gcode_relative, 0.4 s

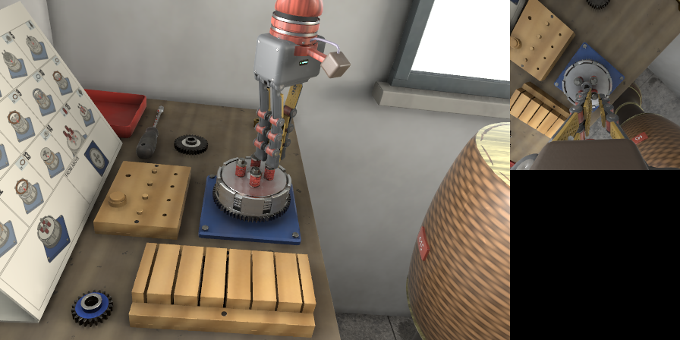R 477 7 944, 0 0 -100, -58 -82 0, 14. Base. Camera 432 551 1256, 11 -83 -55, -97 -20 12

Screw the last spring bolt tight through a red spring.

G91 G1 X0.6 Y-0.4 Z0.2 A0.0 B0.3 C49.9 S14.1
